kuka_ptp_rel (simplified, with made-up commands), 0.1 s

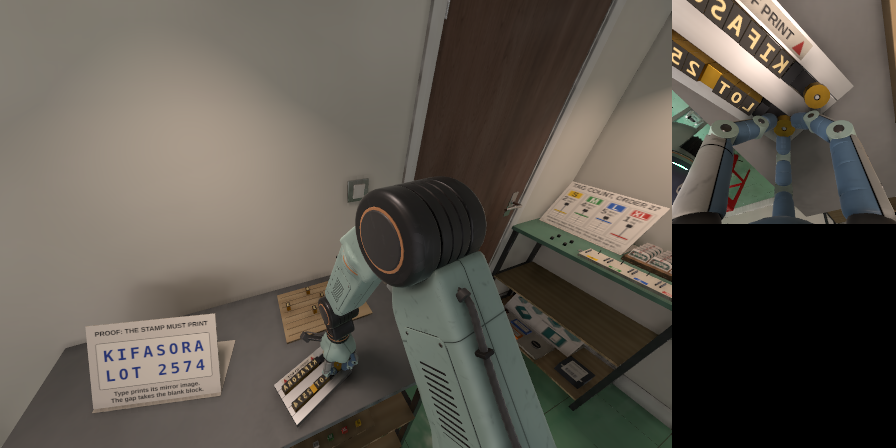R joints -7 26 126 -2 22 68, 371 49 36, -1 0 -100, 51 -86 0, 19, tips 0 -18 146, 15 9 146, -15 8 146. Torso joints 301. Base. Camera 54 177 726, 80 -31 -52, -36 -93 0

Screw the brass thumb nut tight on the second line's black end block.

PTP_REL {A1 0.27, A2 -0.07, A3 0.18, A4 0.80, A5 -0.23, A6 10.76}
GRIP(4.1)
